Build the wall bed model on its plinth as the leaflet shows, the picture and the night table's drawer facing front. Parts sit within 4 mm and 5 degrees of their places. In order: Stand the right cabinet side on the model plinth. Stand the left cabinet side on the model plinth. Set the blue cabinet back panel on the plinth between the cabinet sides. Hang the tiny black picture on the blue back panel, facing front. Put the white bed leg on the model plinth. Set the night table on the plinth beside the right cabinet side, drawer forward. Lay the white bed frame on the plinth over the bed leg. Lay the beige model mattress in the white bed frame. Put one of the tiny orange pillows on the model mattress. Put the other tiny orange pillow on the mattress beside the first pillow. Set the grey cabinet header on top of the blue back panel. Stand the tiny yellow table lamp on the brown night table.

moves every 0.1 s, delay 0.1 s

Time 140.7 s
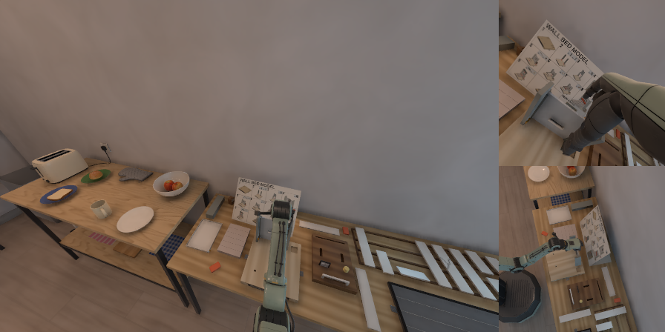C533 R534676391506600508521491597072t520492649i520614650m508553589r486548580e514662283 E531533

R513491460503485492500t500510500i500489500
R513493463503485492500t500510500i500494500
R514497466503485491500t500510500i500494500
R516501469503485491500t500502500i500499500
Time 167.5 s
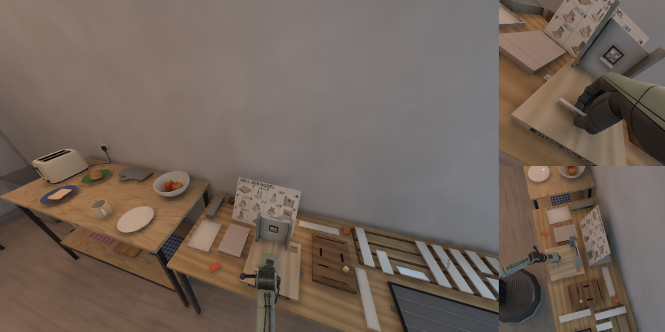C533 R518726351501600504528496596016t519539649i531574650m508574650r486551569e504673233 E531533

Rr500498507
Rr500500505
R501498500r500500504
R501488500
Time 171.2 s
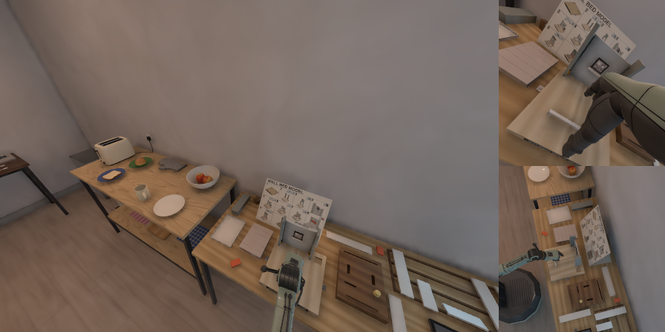C533 R543713346501600504548496588082t519487647i520625648m508552590r486548580e504673235 E531533

B500500562
B500500565
B500500566
B500500567
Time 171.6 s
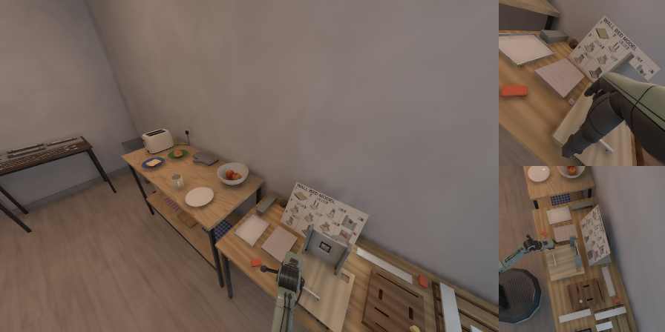C533 R543713346501600504548496588082t519487647i520625648m508552590r486548580e504673235 E531533

B500500566
B500500565
B500500563
B500500560
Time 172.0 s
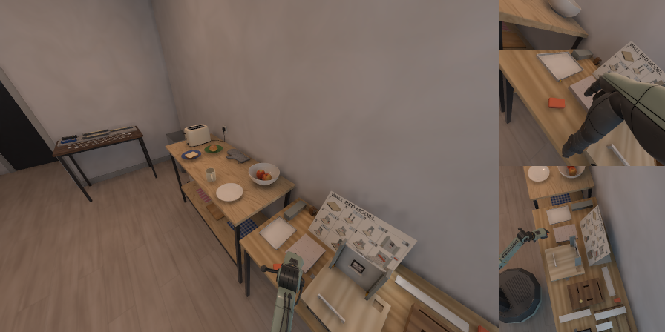C533 R543713346501600504548496588082t519487647i520625648m508552590r486548580e504673235 E531533

B500500556
B500500552
B500500547
B500500541
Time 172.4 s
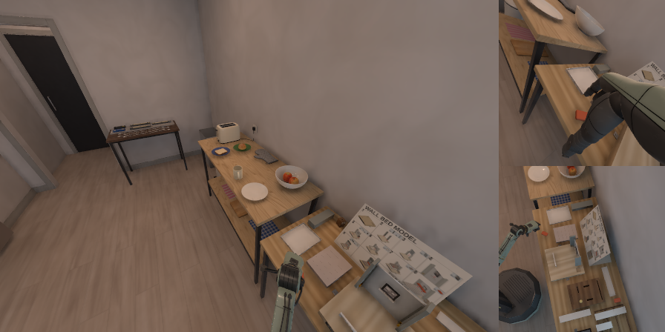C533 R543713346501600504548496588082t519487647i520625648m508552590r486548580e504673235 E531533

B500500535
R501500500 B500500528
B500500521
B500500513
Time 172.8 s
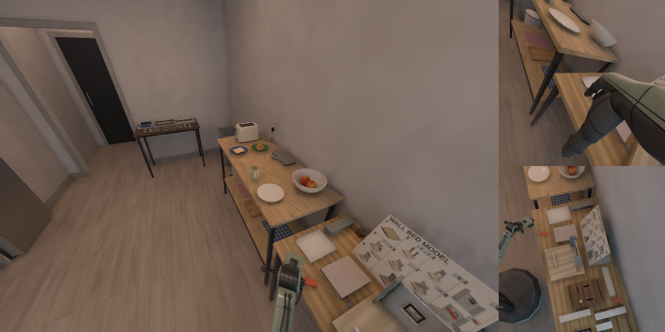C533 R543713346501600504548496587082t519487647i520625648m508552590r486548580e504673235 E531533

R501500499 B500500506
B506500501
B517500500
B530500500
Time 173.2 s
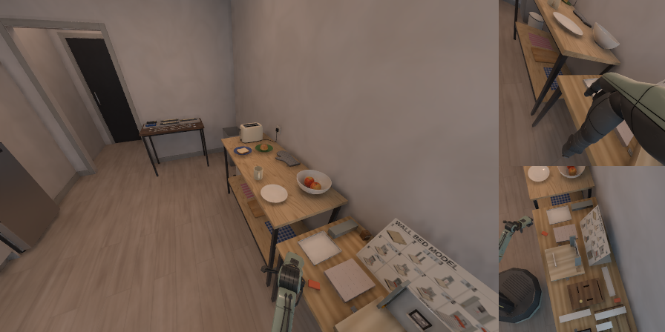C533 R544712346501600504548496587082t519487647i520625648m508552590r486548580e504674235 E531533

R502502504499500500500 B541500500
B548500500
B551500500
B548500501
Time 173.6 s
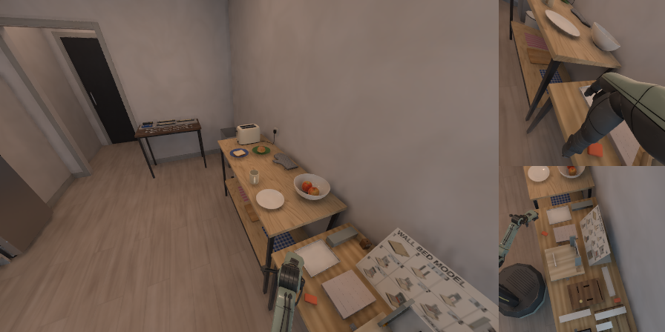C533 R543712345502600503548496587082t519487647i520625648m508552590r486548580e504673235 E531533

B541500501
B531500501
B519500500
hold
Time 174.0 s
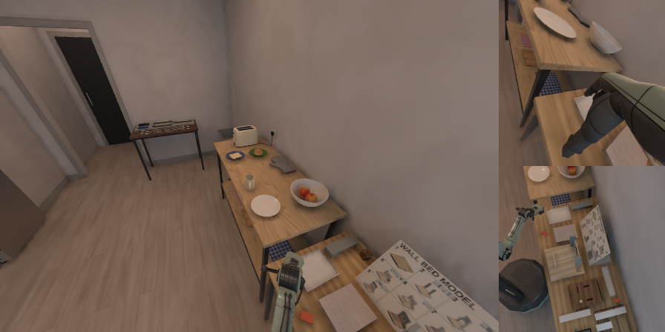C533 R543713345501600503548497588082t519487647i520625648m508552590r486548580e503673235 E531533

hold
hold
hold
hold
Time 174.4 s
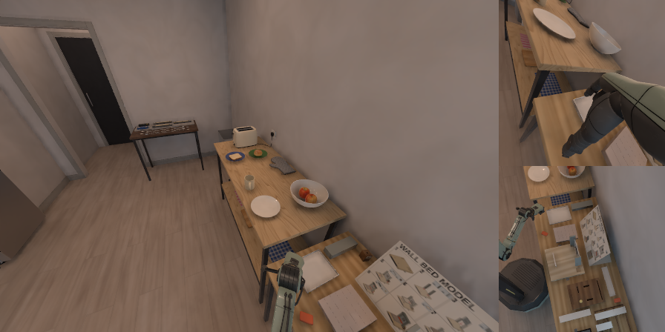C533 R543712346502600504548496587082t519487647i520625648m508552590r486548580e504674236 E531533

hold
hold
hold
hold
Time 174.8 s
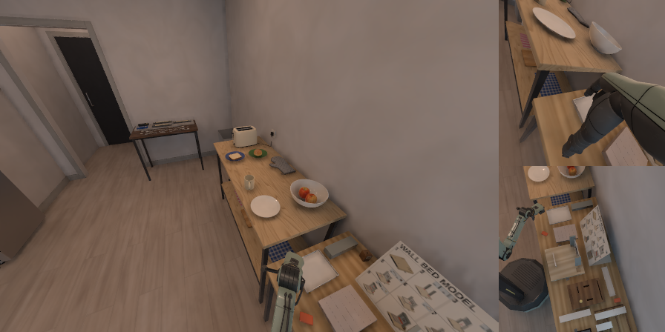C533 R543712346502600503548496588082t519487647i520625648m508552590r486548580e504673235 E531533

hold
E499500
E486500
E460500
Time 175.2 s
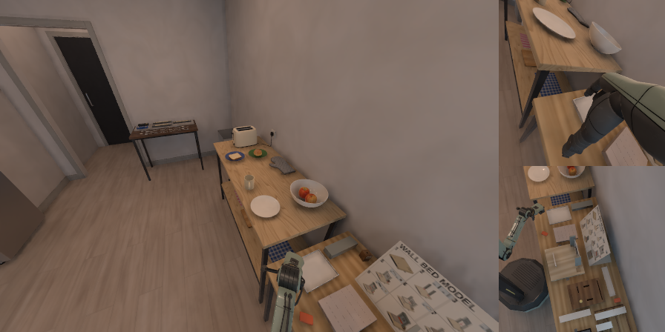C533 R543713346502600503548496588082t519487647i520625648m508552590r486548580e504673235 E531533

E427500
E396500
E373500
E361500
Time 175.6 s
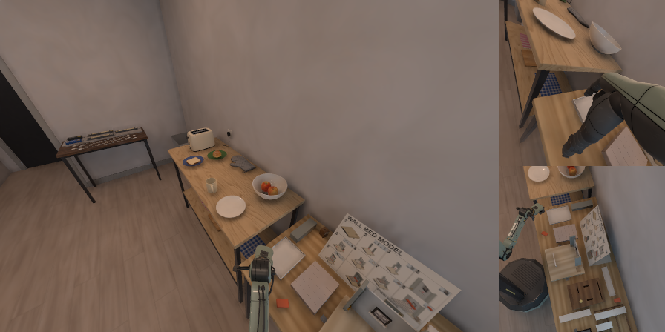C533 R502712354500600504517496598082t519487647i520625648m508552590r486548580e501673237 E512533

E363500
E379500
E406500
E441500
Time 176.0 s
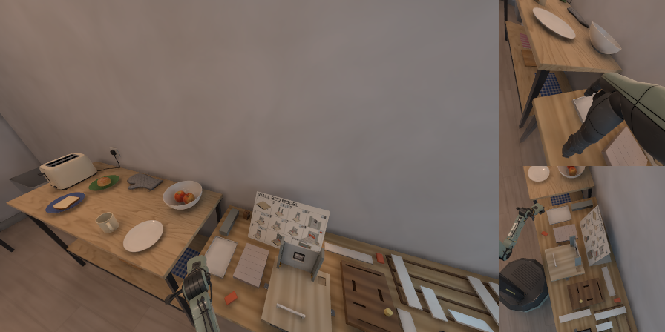C533 R432712335498600503461496592082t519487647i520625648m508552590r486548580e495673237 E479533

hold
hold
hold
hold
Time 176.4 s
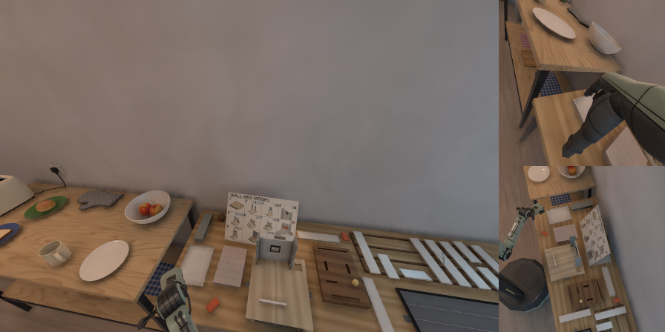C533 R417712324498600503448496585082t519487647i520625648m508552590r486548580e493673236 E471533

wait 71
R502494513502498498500t500504501i500494502
R504488528504495497500t500509501i500491501
R505484538504494496500t500511501i500489501
R506482543505493495500t500512500i500489500
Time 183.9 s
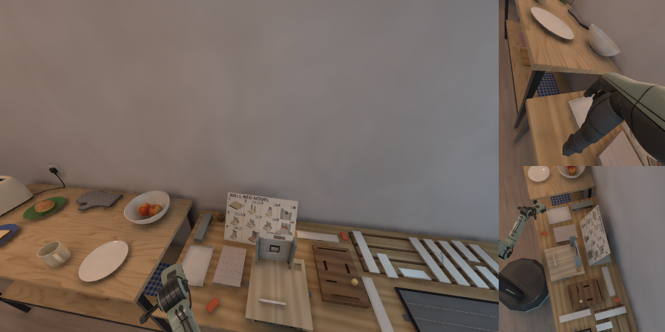C533 R418710330500600506444495583076t520491648i520620650m508552590r486548580e491674239 E470533

R507480545506492495500t500511500i500490500
R507481545506493495500t500511500i500490500
R507480545506493495500t500511500i500490500
R507481544506493495500t500511500i500489500
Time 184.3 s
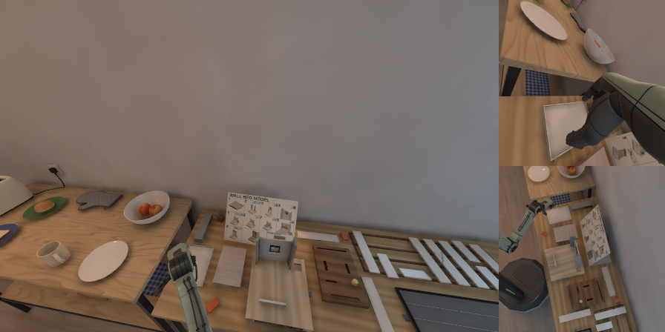C533 R420703347506599513436494576057t520504649i520607650m508552590r486548580e483672252 E470533

R507481545507493495500t500505500i500495500
R508482545507492495500t500504500i500495500m500500499r500500499
R509482545506492495500t500499500i500499500r500500501
R510483544506493495500t500503500i500496500r500500501
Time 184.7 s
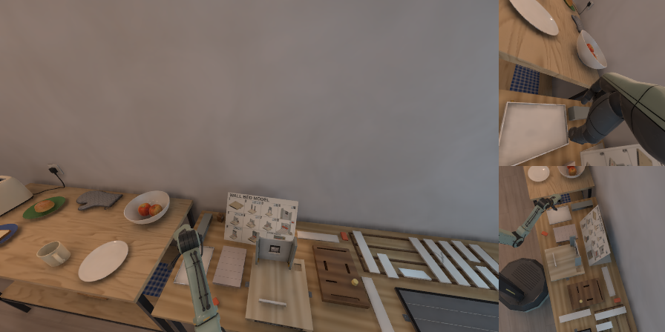C533 R424693371512596524426492567041t520515649i520597650m508552590r486548579e478668267 E470533

R511484545507493494500t500504500r500500501
R512485545507492495500t500507500i500493500m500500499r500500499
R513486545507492495500t499500500i500499500m499500500
R515488545507492495500t500501500i500499500
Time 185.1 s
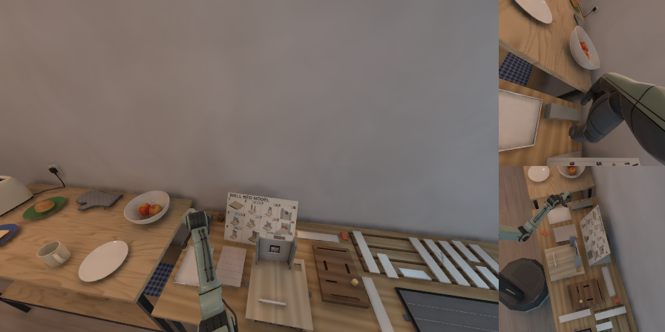C533 R429686391516592535418493557034t520519649i520592650m508552589r486548580e476662282 E470533

R516489545507492495500i500502500m500500501
R517490544507492495500r500500501
R518491544507492494500
R519492543506492494500
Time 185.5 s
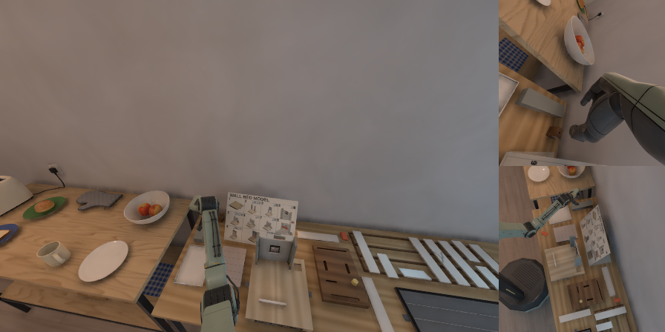C533 R436681412519587546411495545034t520519649i520592650m508552590r486548579e476654296 E470533

R518493540506493495500
R515493536506493496500
R512495527505494497500
R509496519503496498500
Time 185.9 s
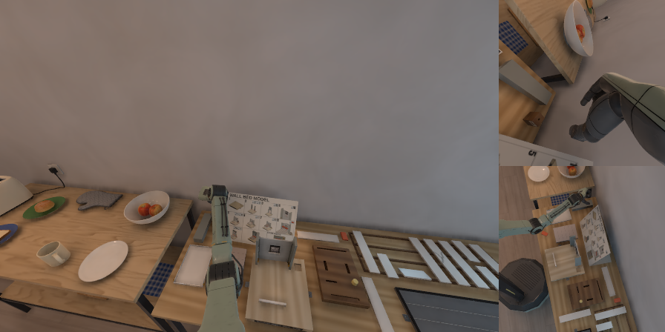C533 R444677430520581555406499534034t520520649i520592650m508552590r486548580e478643309 E470533

R504499509
R500499503501500500500
hold
hold
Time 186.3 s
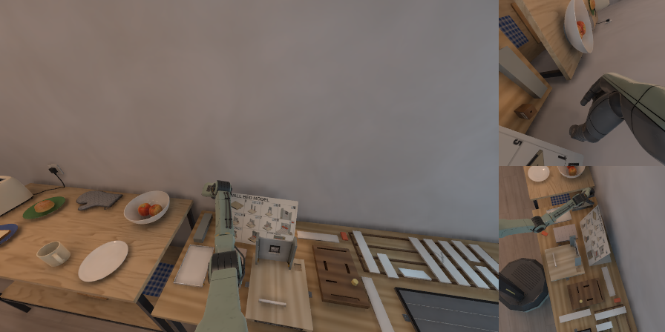C533 R446676436519579558405500531034t520520649i520592650m508552590r486548580e479639313 E470533

hold
hold
R500502499
R500506499e500506499
R500512500e500513500
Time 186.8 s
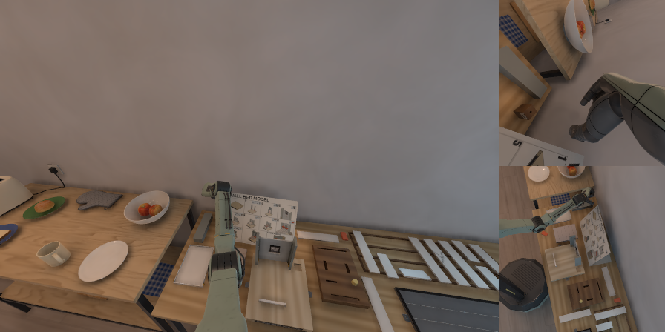C533 R446677436519579558405500531034t520520649i520592650m508552590r486548580e479639313 E470533

R500517500e500519500
R500522500e500521500
R500527500e500521499
R500524500e500520500
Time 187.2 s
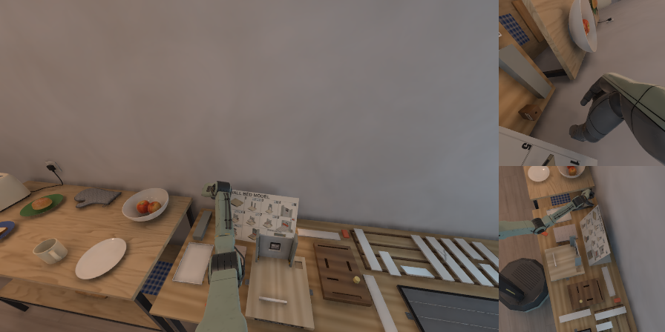C533 R446677436519579558405500531034t520520649i520592650m508552590r486548580e480639313 E470533

R500520500e500520500
R500518500e500520500
R500518500e500520500
R500519500e500520500
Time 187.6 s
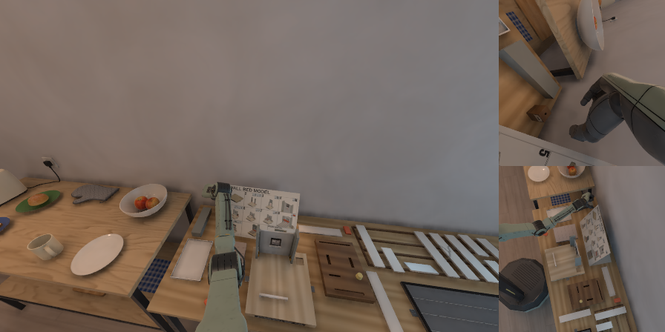C533 R446678436519579558405500531034t520520649i520592650m508552590r486548580e480641313 E470533

R500520500e500520500
R500520500e500520500
R500520500e500520500
R500519500e500520500
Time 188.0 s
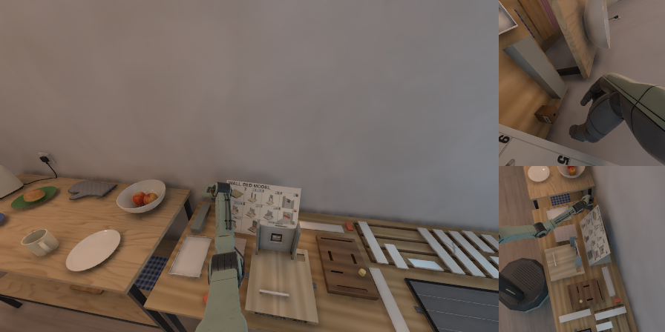C533 R446678436519579558405500531034t520520649i520592650m508552590r486548580e480640313 E470533

R500520500e500520500
R500519500e500520500
R500518500e500520500
R500515500e500520500
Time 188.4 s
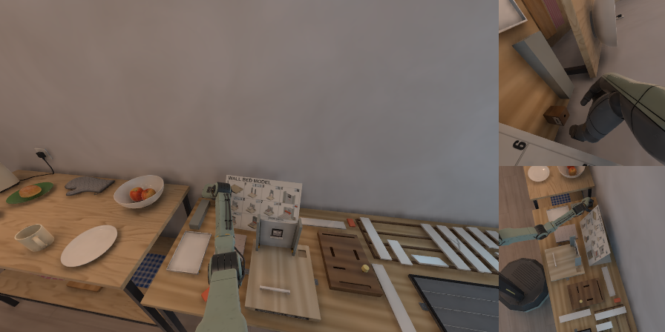C533 R446678436519579558405500531034t520520649i520592650m508552590r486548580e480640313 E470533

R500511500e500516500
hold
hold
hold
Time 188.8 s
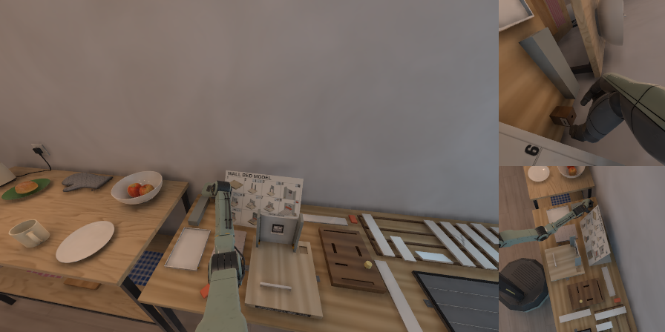C533 R446676436519579558405500531034t520520649i520592650m508552590r486548580e480639313 E470533

R500501499
hold
R500501500500501500500
R498502501500505500500
